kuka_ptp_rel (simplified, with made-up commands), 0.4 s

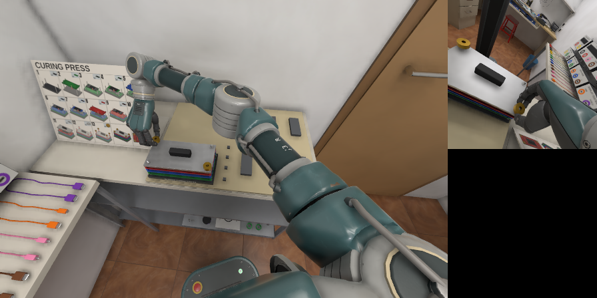R joints 82 -2 -80 38 110 -102 -107, 565 92 108, 2 -2 -100, -87 50 -2, 19, tips 15 30 124, 24 65 125, 6 63 124, -10 40 61, -21 39 55. Torso joints 607. Base. Head -17 53. Camera 125 -21 570, 57 -18 -80, -29 -96 0

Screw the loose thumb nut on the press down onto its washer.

PTP_REL {A1 -2.13, A2 18.88, A3 -1.29, A4 32.40, A5 -4.92, A6 32.51, A7 51.33}
GRIP(2.8)
SET_thumb({thumb_x -0.2, thumb_y -0.1, thumb_z -0.9})
SET_index({index_x 0.7, index_y -0.7, index_z -1.1})
SET_middle({middle_x -0.2, middle_y -1.2, middle_z -0.3})
SET_ring({ring_x 0.1, ring_y 1.0, ring_z -3.5})
SET_little({little_x -0.2, little_y 1.2, little_z -2.0})
